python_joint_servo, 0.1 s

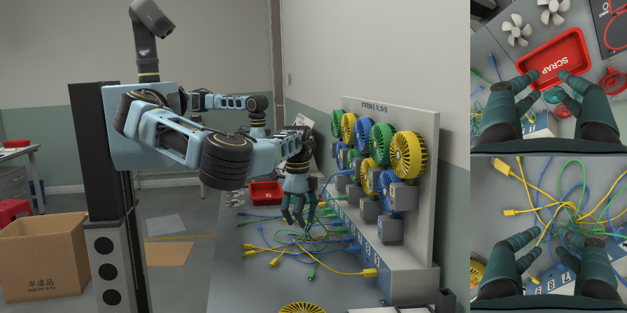R joints 67 44 -79 106 72 -89 12, 451 -154 904, 2 0 -100, 66 76 1, 22, tips 19 -19 131, 19 19 131, -19 19 131, -19 -19 131. L joints 63 82 -67 125 84 -88 -76, 377 320 964, 0 0 -100, 48 88 0, 26, tips 18 21 131, 19 -21 131, -19 -21 131, -19 21 131. Torso joints 728. Base. Camera 304 -1063 1288, -2 98 -22, 100 0 -7
right.servo_j([1.168, 0.766, -1.376, 1.850, 1.253, -1.552, 0.201])
right.gripper.move(0.022)
right.move_thumb(0.019, -0.019, 0.131)
right.move_index(0.019, 0.019, 0.131)
right.move_middle(-0.019, 0.019, 0.131)
right.move_ring(-0.019, -0.019, 0.131)
left.servo_j([1.092, 1.434, -1.176, 2.190, 1.468, -1.541, -1.329])
left.gripper.move(0.026)
left.move_thumb(0.018, 0.021, 0.131)
left.move_index(0.019, -0.021, 0.131)
left.move_middle(-0.019, -0.021, 0.131)
left.move_ring(-0.019, 0.021, 0.131)
torso.move(0.728)
base.move(0.000, 0.000, 0.000)

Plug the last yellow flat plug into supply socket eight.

right.servo_j([1.114, 0.789, -1.337, 1.972, 1.234, -1.608, 0.939])
right.move_middle(-0.019, 0.020, 0.131)
right.move_ring(-0.019, -0.020, 0.131)
left.servo_j([1.093, 1.434, -1.176, 2.190, 1.468, -1.542, -1.329])
